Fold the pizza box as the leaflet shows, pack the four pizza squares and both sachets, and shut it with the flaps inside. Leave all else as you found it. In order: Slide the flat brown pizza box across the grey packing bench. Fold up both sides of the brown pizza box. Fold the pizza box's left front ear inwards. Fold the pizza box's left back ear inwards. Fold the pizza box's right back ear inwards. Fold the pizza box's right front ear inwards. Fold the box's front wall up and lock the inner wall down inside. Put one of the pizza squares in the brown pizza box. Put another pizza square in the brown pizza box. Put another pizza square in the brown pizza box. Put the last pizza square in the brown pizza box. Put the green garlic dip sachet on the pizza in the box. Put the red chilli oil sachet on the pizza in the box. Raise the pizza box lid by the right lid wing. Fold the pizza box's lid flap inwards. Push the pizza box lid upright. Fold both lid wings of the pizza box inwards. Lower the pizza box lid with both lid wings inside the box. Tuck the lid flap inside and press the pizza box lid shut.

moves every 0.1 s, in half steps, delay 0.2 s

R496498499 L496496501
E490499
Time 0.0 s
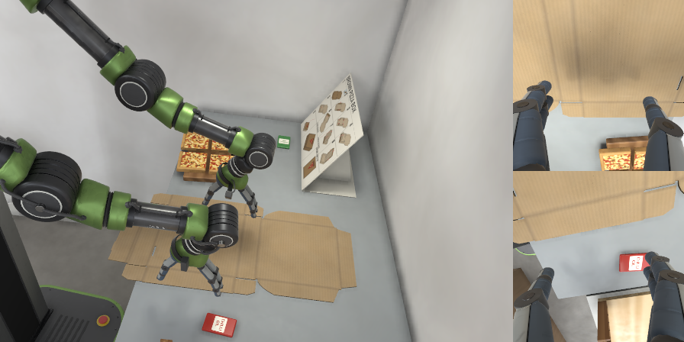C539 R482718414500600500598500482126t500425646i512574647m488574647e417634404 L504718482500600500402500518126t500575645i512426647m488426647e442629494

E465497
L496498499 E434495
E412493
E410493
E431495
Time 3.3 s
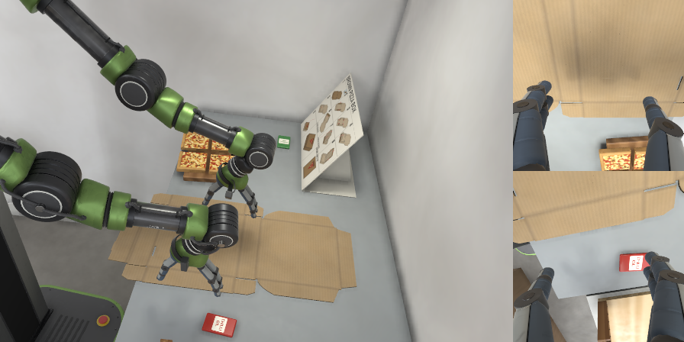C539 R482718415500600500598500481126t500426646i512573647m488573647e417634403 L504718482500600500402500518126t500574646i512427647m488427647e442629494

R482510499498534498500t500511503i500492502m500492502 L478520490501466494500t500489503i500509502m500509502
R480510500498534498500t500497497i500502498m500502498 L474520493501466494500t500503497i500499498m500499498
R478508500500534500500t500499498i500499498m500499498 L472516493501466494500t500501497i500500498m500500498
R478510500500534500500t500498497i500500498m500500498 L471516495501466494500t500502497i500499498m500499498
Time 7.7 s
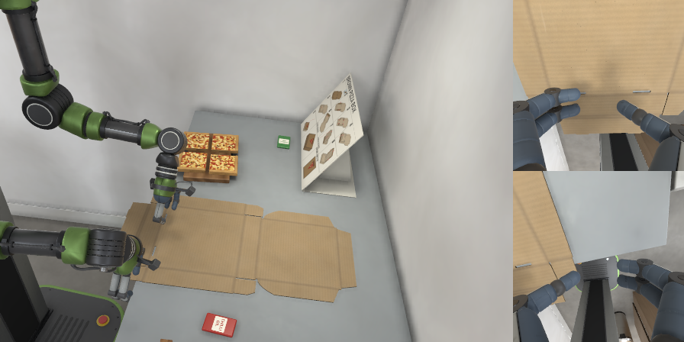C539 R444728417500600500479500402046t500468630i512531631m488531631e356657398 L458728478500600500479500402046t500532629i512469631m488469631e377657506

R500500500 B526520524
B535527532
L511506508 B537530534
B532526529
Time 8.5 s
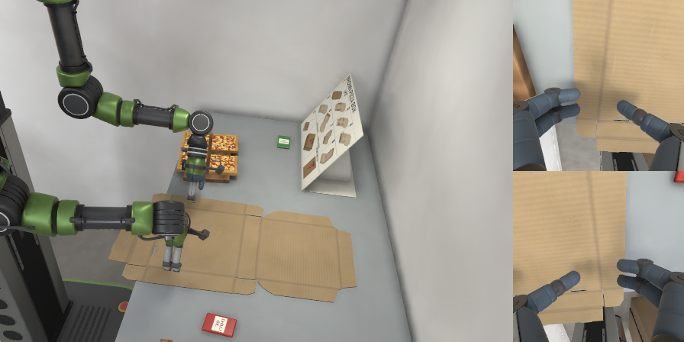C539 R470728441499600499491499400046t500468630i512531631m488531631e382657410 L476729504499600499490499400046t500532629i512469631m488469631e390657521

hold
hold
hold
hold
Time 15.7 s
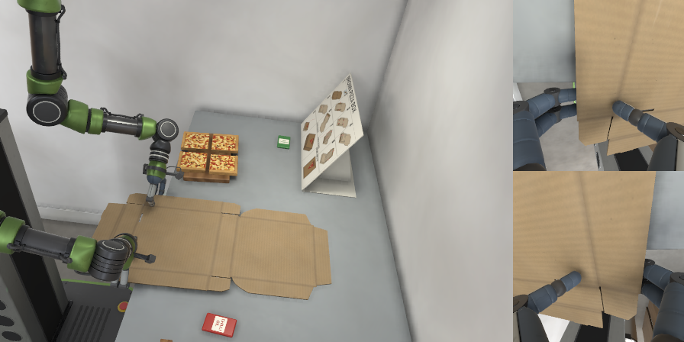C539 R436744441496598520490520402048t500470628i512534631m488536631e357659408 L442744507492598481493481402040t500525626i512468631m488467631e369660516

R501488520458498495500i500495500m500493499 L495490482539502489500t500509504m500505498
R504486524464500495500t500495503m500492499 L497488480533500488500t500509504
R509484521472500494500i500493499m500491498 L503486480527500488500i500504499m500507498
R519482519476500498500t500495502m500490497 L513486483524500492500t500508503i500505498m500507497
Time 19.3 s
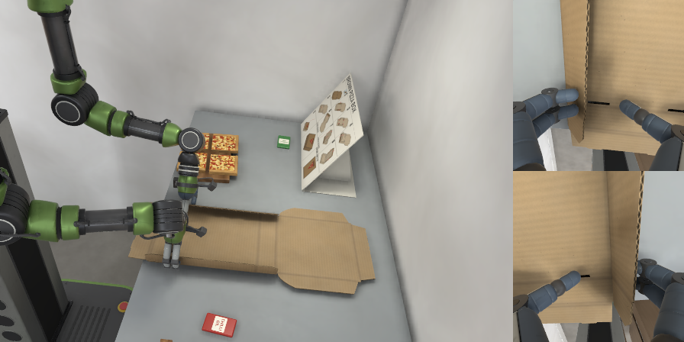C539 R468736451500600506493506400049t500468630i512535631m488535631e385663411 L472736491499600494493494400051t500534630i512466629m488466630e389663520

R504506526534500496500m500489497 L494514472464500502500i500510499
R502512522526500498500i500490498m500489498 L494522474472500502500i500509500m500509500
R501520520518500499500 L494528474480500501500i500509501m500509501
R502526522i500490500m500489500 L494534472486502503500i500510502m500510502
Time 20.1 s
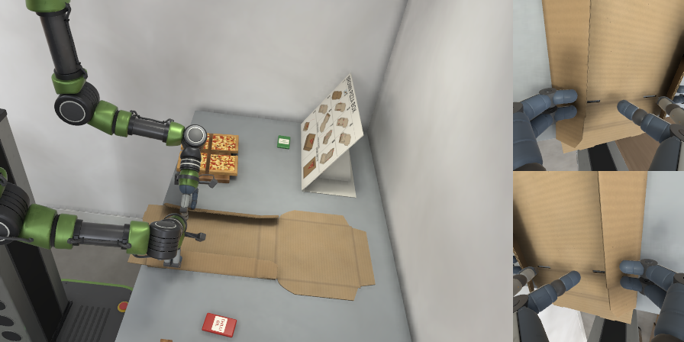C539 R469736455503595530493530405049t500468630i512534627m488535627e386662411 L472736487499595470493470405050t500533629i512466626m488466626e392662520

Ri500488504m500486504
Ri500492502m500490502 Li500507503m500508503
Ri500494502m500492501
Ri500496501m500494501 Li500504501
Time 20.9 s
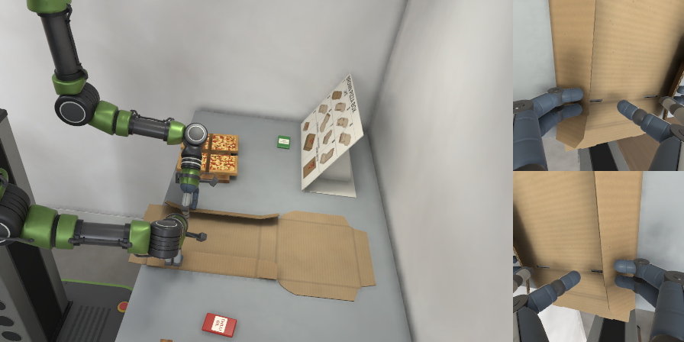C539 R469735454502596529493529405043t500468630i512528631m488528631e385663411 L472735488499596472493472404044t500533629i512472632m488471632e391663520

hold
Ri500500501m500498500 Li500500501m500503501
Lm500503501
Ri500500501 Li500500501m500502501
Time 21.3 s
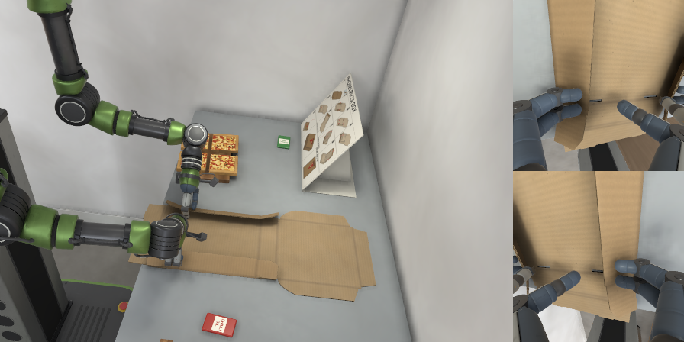C539 R469735454502596529493529405043t500468630i512529631m488529631e385663411 L472735488499596471493471404045t500533629i512471631m488471631e392663520

Ri500500501m500498501 Li500499501
Ri500501501
Rm500499501 Li500499501m500502501
Rt500499500i500502501m500500501 Lt500501501i500497502m500500502
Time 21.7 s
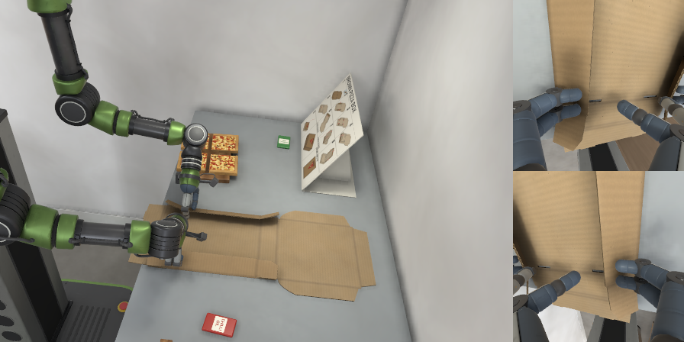C539 R469736454502596529493529405044t500468630i512529630m488530630e385663411 L472735488499596471493471404045t500533629i512471630m488470631e392663520

R500504502492500501500t500497502i500505504m500502504 L500508500506502502500t500502503i500495504m500498504
R502500502478500502500t500499500i500504502m500501502 L498506504520502501500t500501501i500495503m500499503
R502496496470500502500t500495505i500509508m500506508 L499504512528502500500t500504505i500491508m500494508
R501496490468500502500t500498502i500505504m500505505 L499502516532502500500t500501501i500494504m500494505
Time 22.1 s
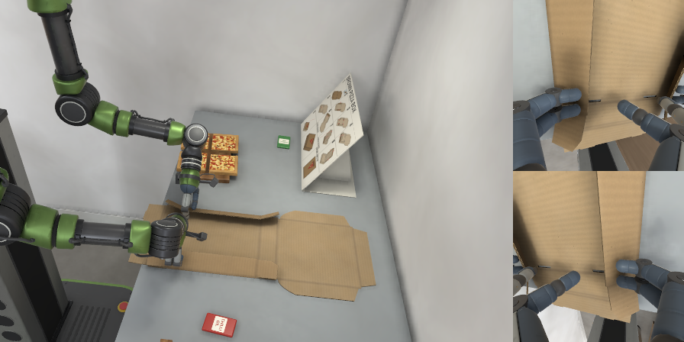C539 R469735454502596527493527404047t500466630i512531631m488530631e385663411 L472735488499596473493473404047t500534631i512469631m488470631e392663520

R499494484470500502500t500494508i500507508m500510511 L499498520530500498500t500505507i500491508m500488511
R497496480470500502500t500498503i500500501m500506506 L500498522528500498500t500502503i500499502m500492507
R494498478474500502500t500495508i500503506m500509510 L500498522524500498500t500506508i500497506m500490510
R496500476480500501500t500498503i500500503m500504505 L500500522520500499500t500503504i500501502m500495505
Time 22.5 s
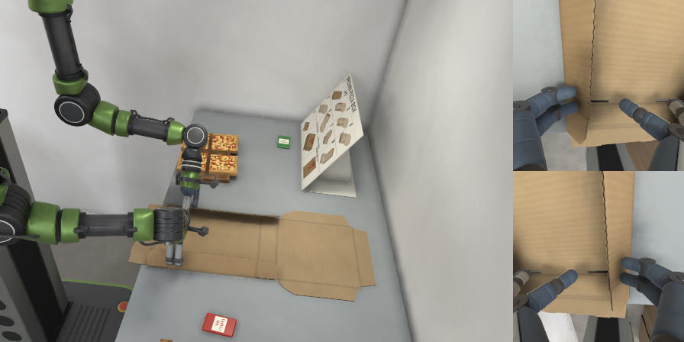C539 R470735453501599510493510401061t500462636i512540639m488540640e386663411 L473735491499599490492490401062t500538636i512459639m488460640e390663520

R496504478486500501500t500495508i500502508m500504506 L499504520516500499500t500505507i500498507m500496505
R497508480490500501500t500496505i500503507m500499501 L499506518512500499500i500498507m500502501
R497508486492500501500i500502505m500498500 L499508514i500498505m500503500
Ri500500501m500497499 Li500501500
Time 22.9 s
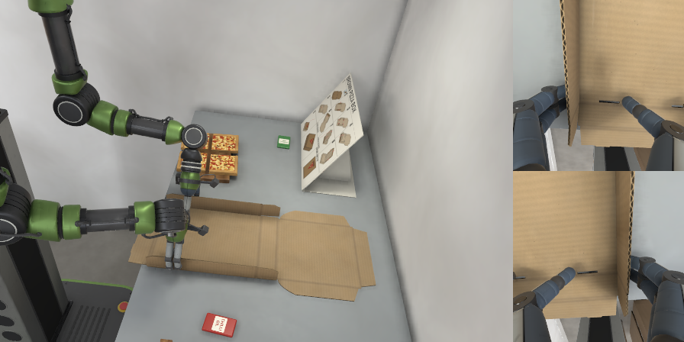C539 R469735449500600500493500400070t500458642i512543644m488547647e386663411 L473735494499600500492500400071t500543642i512457644m488452647e390663520

Ri500499498 Lm500502499
L498500500
Ri500500499
hold
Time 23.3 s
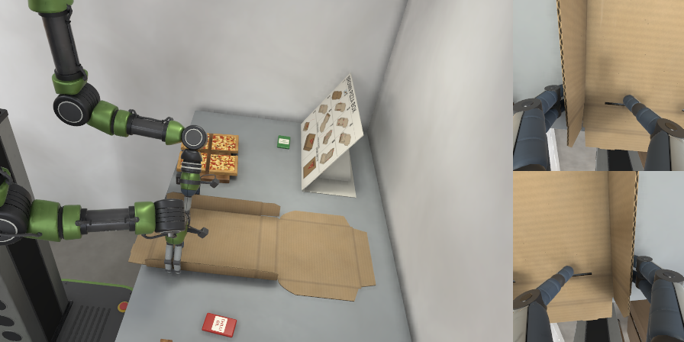C539 R469736447500600496493496400072t500455645i512544647m488544647e386663411 L473736496499600503492503400071t500545645i512457647m488456647e390663520

hold
hold
hold
R500500500
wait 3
R498472500 L498482500
R502444500t500498500i500502500m500502500 L498464500
R519422509502500498500 L494448506502500498500
R541422519t500496500i500504500m500504500 L491444515504500496500
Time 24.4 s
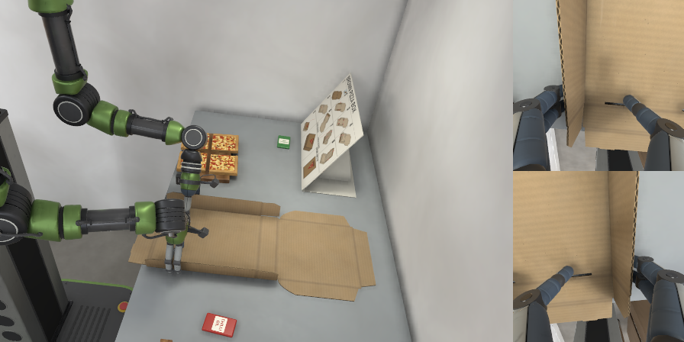C539 R469734447500600496493496400072t500455645i512544647m488544647e386663411 L473735496499600503492503400071t500545645i512457647m488456646e390663520

R566442532504500496500 L486444527508500493500
R585468540504500494500t500496500i500504500m500504500 L481448539510500493500
R593488544506500494500t500497500i500504500m500504500 L476458552511502491500
R595502544506500494500t500496500i500504500m500504500 L470470562513502489500
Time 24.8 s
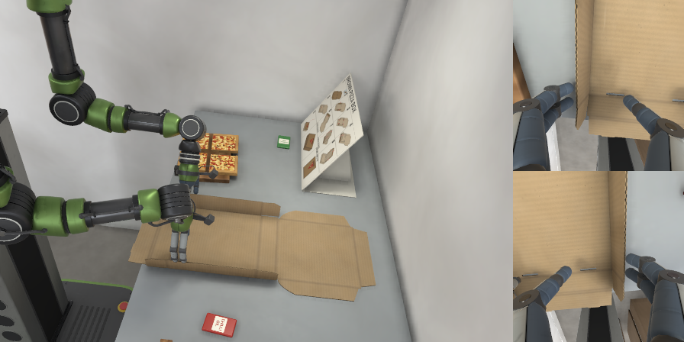C539 R476723451501600497493498400079t500451645i512548647m488548647e393662413 L472726499502600505492505400071t500545645i512457647m488456646e385663521

R587526538506500494500i500503500m500503500 L465482569517502487500
R570554533 L463492571517502487500
R544576521 L463504569517502487500
R521582511502500498500 L466516564517502489500
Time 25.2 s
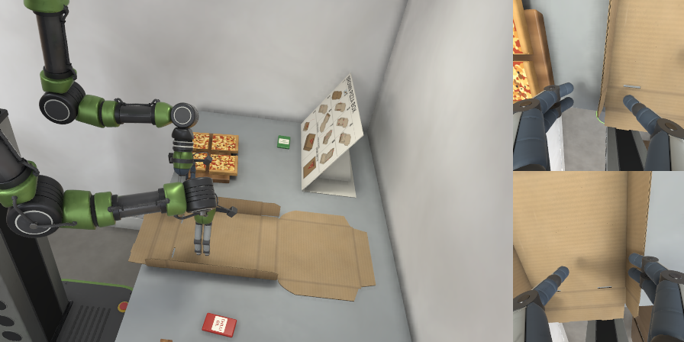C539 R492725457504600500493500400087t500447645i512552647m488552647e406659417 L467722509508599512492513401071t500545645i512456647m488456646e377662520

R506570502 L472528552513500491500
R500552500 L479536540512500493500
R498534498 L488544523
R498524500 L493548513
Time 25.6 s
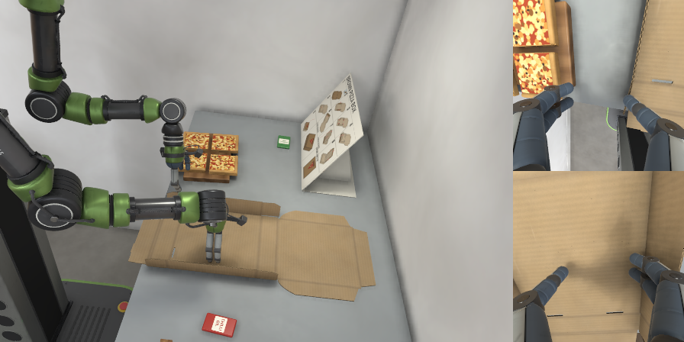C539 R496737460505600501493501400088t500447645i512552647m488552647e412657419 L463724519514597520492521403071t500545645i512456647m488456646e370661519

R496522498 L496536504
L500520500
R496520496
Lt500501501
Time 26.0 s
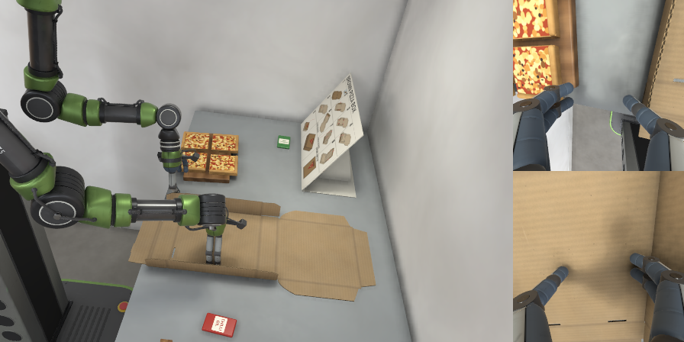C539 R496739460505600499492500400090t500447645i512553647m488554645e413657419 L461731522515596522492524403071t500544645i512456647m488456646e370660519

hold
Rm500497502
Rt500499500 Lt500501500
L495502486500500500500t500498500i500501500m500502500
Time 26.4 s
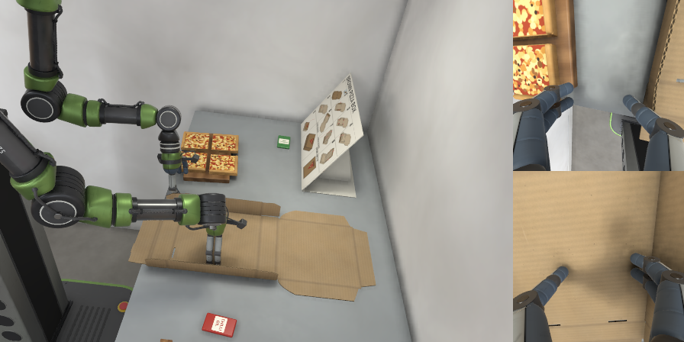C539 R496739460505600499492500400090t500447645i512553646m488554645e414657419 L461731521515596522492524403071t500545646i512456647m488456646e369660519

Rm500496503 L482504465498500500500t500494499i500505500m500505500
Rt500499501 L476508446494502500500t500490499i500508500m500508500
L481510435488502501500t500486498i500511499m500511499
Rm500496503 L496514436484500501500t500493499i500507499m500507499
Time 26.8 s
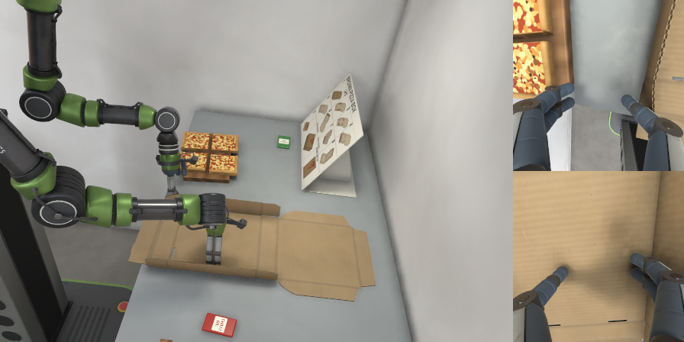C539 R496738460505600499492499400089t500447645i512553647m488554646e414657420 L459732517515597521492522403061t500538645i512460647m488460646e367660520

L510518441482500501500t500495498i500505498m500505498
Rm500495502 L522520448480500501500t500501499i500501499m500501499
Rt500499500 L535520451476500502500t500499499i500502499m500502499
Rm500495502 L541518457476500502500t500501499i500499499m500499499
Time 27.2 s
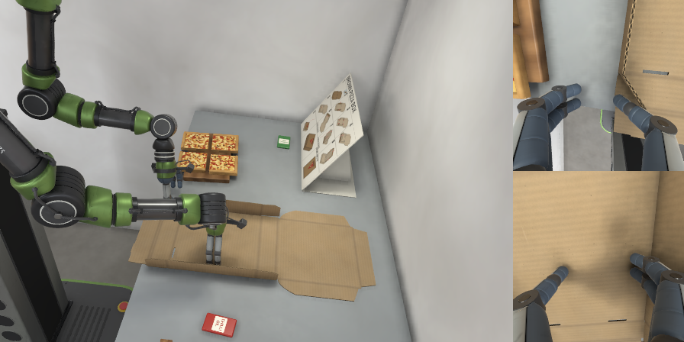C539 R496738460505600499492499400089t500447646i512552647m488554647e414657420 L459734508515598512492514401044t500529643i512468645m488468645e368660521

L546516463478500502500t500499499i500501499m500501499
Rt500499499 L542512473482500501500t500501499i500499499m500499499
Rm500495502 L539510479488500501500t500499498i500501498m500501498
L533506486492500501500t500501499i500499499m500499499
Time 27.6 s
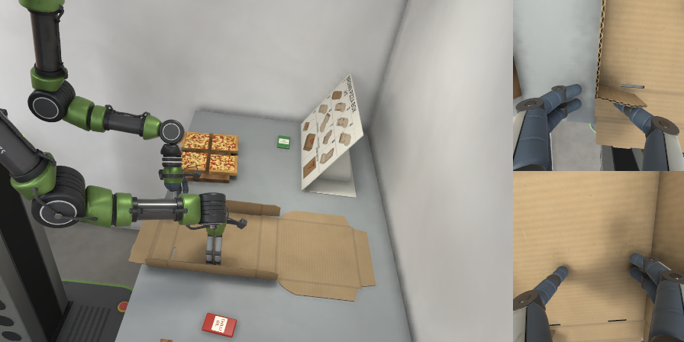C539 R496738460505600499492499400089t500446646i512552647m488553647e414657420 L465737502514599501492503400043t500529642i512469644m488469644e374661521

Rt500499500 L527504490t500499498i500501498m500501498
Rm500494502 L524502492t500501499i500500499m500500499
L522500494t500499498i500502498m500502498
L520500497t500501499i500500499m500500499
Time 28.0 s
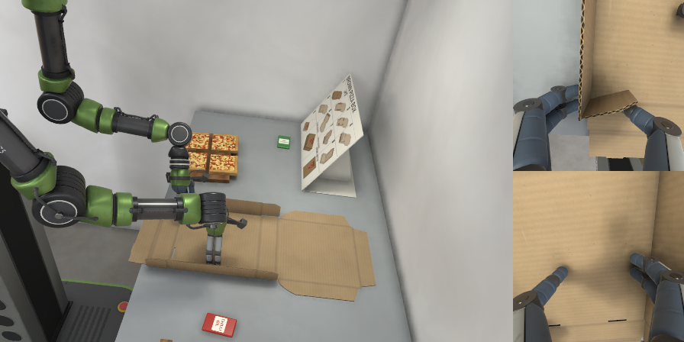C539 R496738460505600498492499400090t500446645i512552647m488553647e414657420 L470738499514599497492498400042t500528640i512469642m488469642e381662521

L518500499t500498498i500501498m500501498
L516500499t500501499i500499499m500499499
Rm500494502 L516500499t500499499i500501499m500501499
L514500499t500501500i500499500m500499500
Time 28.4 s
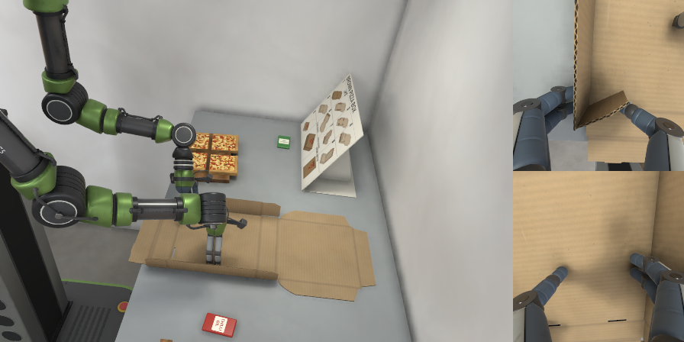C539 R496738460505600498492499400090t500446645i512552647m488553646e414657420 L473738499514599497492498400040t500528638i512470640m488470640e383662520

L512502501t500499500i500501500m500501500
Lt500501500i500499500m500499500
Rm500493502 L504500500t500499500i500501500m500501500
Rt500500501 L498500498t500501500i500499500m500499500
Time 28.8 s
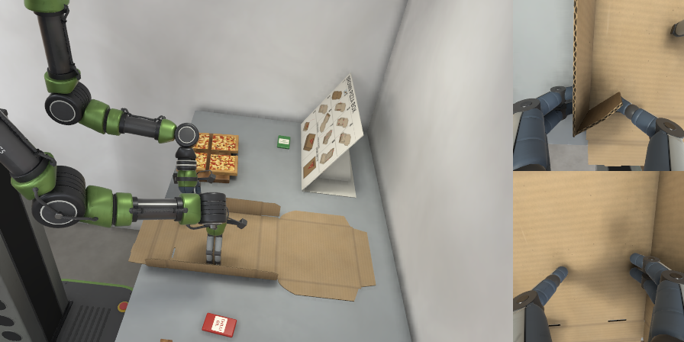C539 R496738460505600498492499400090t500446645i512552647m488553646e414657420 L475738499514599497492498400041t500528638i512470640m488470640e385663520

L494500498t500499500i500501500m500501500
L490500499t500501500i500499500m500499500
L488500499t500499500i500501500m500501500
L486500499t500501500i500499500m500499500
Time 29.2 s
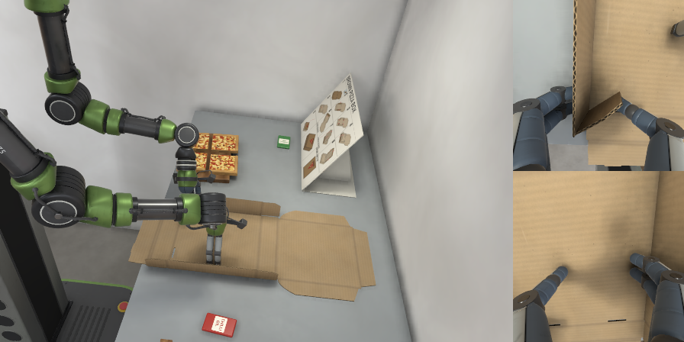C539 R496738460505600499492499400090t500446646i512552647m488553647e414657420 L474738499514599497492498400041t500528638i512470640m488470640e384663520

L486500499t500498500i500501500m500501500
L484500499t500501500i500499500m500499500
L482500501t500498500i500501500m500501500
L476502504t500500499i500500499m500500499
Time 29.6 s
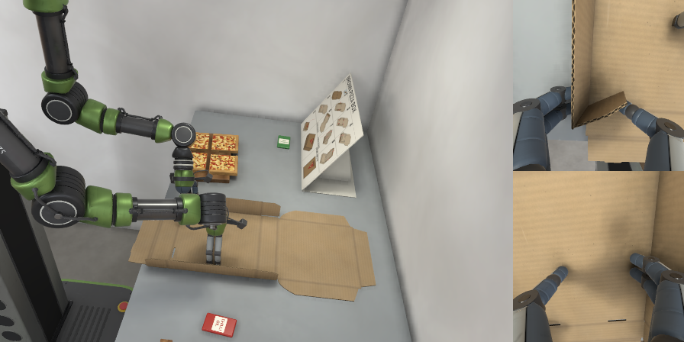C539 R496738460505600499492499400090t500446646i512552647m488553646e414657420 L472738499514599497492498400041t500528638i512470640m488470640e382662521

L472500506t500498498i500501498m500501498
Rt500500499m500492502 L465498512504500502500t500501499i500499499m500500499
L455496519508500499500t500498498i500501498m500501498
L455482521512500499500t500498498m500501498
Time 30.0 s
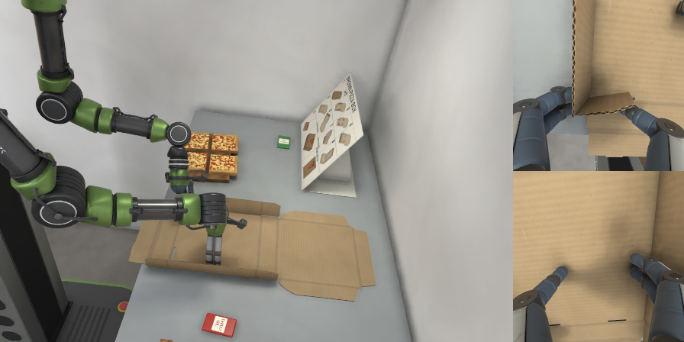C539 R496738460505600499492499400090t500446646i512552647m488553646e414657420 L467738500514599497492498400039t500527637i512471639m488471638e378662521

L471454516i500502498
R496520496 L509434511508500499500t500501499i500499499m500499499
L555432510506500502500t500511500i500492500m500492500
Rt500501501 L597446515508500501500t500508500i500494500m500495500
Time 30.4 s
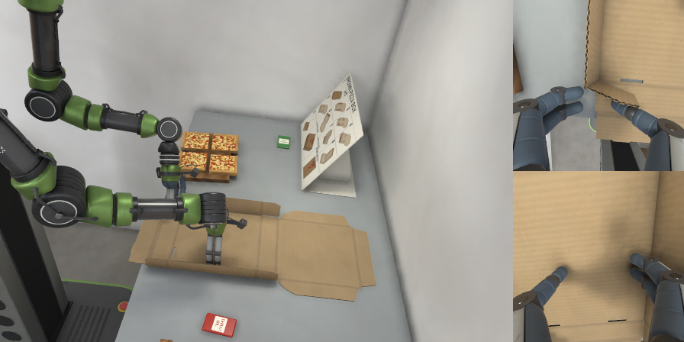C539 R496738460505600498492499400090t500446645i512552647m488553646e414657420 L462732503514599502491503400037t500526635i512472637m488472636e371661521

L626466519510500501500t500502499i500499499m500499499
Rm500492502 L638480521510500499500i500501499m500501499
L642486522512500499500t500501500i500499500m500499500
L644488522510500499500t500507504i500494503m500494504
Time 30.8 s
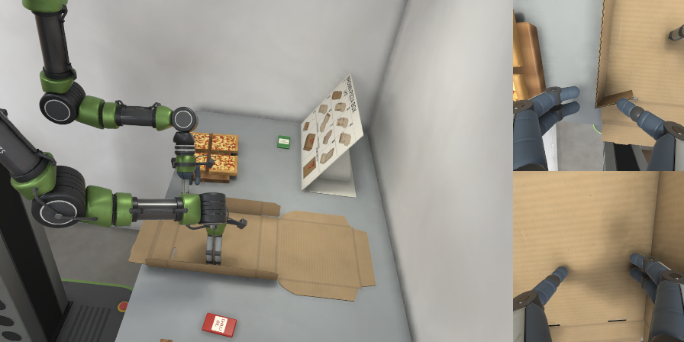C539 R496738460505600499492499400090t500446645i512552647m488553646e414657420 L479725506514599507491508401046t500532634i512468636m488468636e387663520

L644486522512500499500t500508505i500493504m500493504
L644486520512500497500t500508506i500493505m500493505
L642486520512500497500
Rm500491502 L642486520510500497500t500504504i500497504m500496504
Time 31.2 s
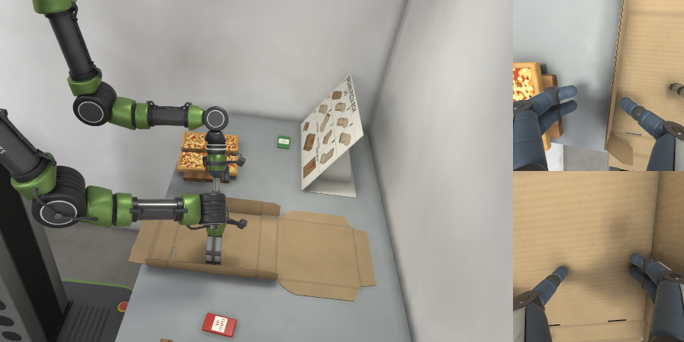C539 R496738460505600499492499400090t500446646i512552647m488553646e414657420 L502723510514598513492514401061t500540639i512461640m488461640e409661520

Rt500502500 L642486522510500497500m500498503
L640494520510500497500t500503504i500498504m500498504
L634510521512500499500
L607532515t500501502
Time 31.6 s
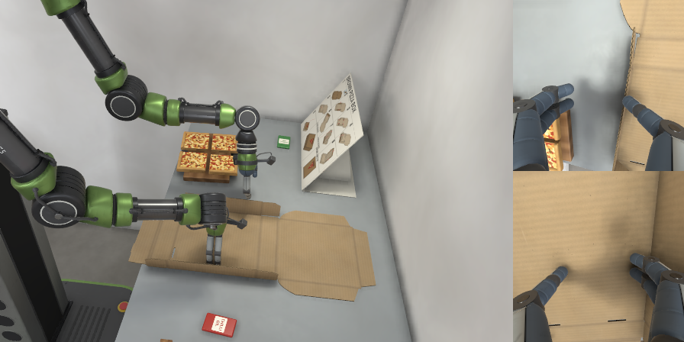C539 R496738460504600499492499400090t500446645i512552647m488553646e414657420 L524722513515597518492520402070t500544643i512457644m488457644e432652520

L567558509m500500501
L528562504502500498500
L506546502
hold
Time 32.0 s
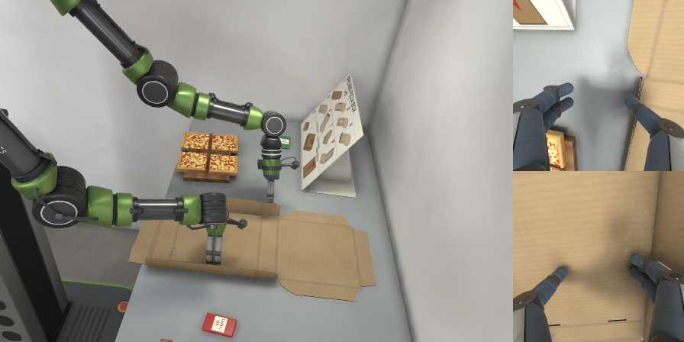C539 R496738460504600499492499400090t500446645i512552647m488553646e413657420 L538729516515596522492523403071t500545645i512456646m488456646e451640520

Rt500502501m500490502
hold
hold
hold
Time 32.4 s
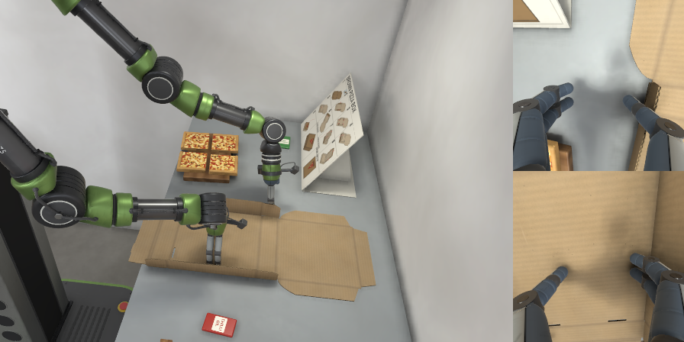C539 R496738460505600499492499400090t500446646i512552647m488553646e414657419 L538731516516596522492523403071t500544645i512456646m488456646e452639520

hold
L510502473500500500500
L518506447496500500500t500496500i500503500m500503500
L517508429490500501500t500491499i500507499m500507499
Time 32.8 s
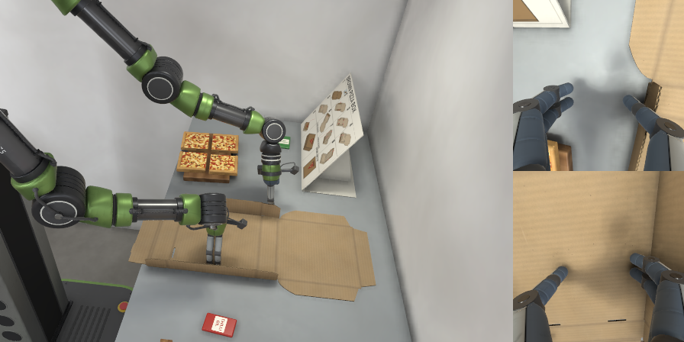C539 R496738460505600499492499400090t500446646i512552647m488553646e414657419 L538731515516596522492523403071t500544645i512456646m488456646e452639520

Rm500489502 L507512429486500501500t500491499i500508500m500508500e547448479
L492516438482500503500t500490498i500509499m500509499e527466486
L480518447482500501500t500495499i500505499m500505499e509490491
Rt500503500 L467522456478500504500t500496498i500504498m500504498e478524500
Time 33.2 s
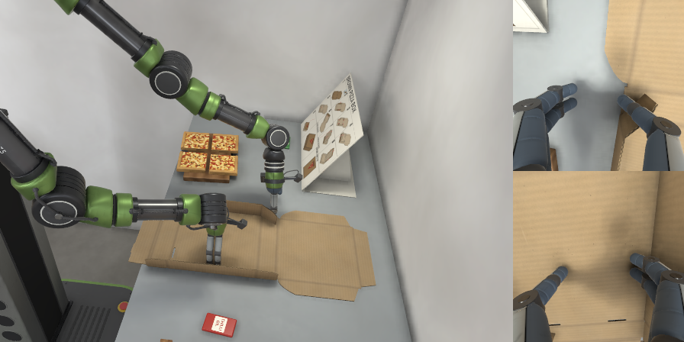C539 R496738460504600499492499400090t500446646i512552647m488553646e414657419 L540733505515597517492518402055t500535645i512463646m488463646e458633517

Rm500489503 L459520459476500502500t500500499i500501499m500501499e454548503
L454518467478500502500t500498499i500502499m500502499
Rt500503500 L456514475480500501500t500501499i500500499m500500499
L461512485486500501500t500499499i500501499m500501499
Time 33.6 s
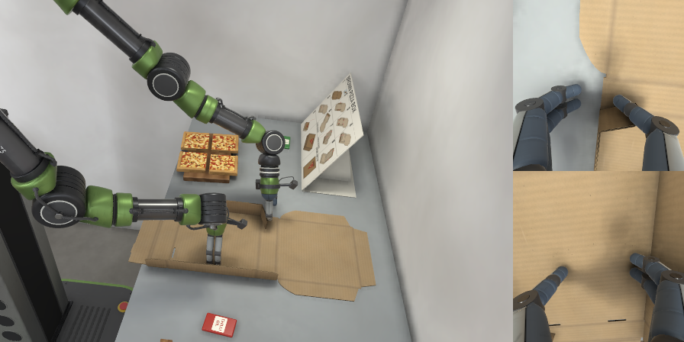C539 R496738460504600499492499400089t500446646i512552647m488553647e414656420 L535736497514599504492505400045t500530643i512468644m488468644e454636517

L467508490490500501500t500501499i500499499m500499499
L472504494t500499499i500501499m500501499
L476502496t500501499i500499499m500499499
Rm500488502 L478502498t500499499i500501499m500501499
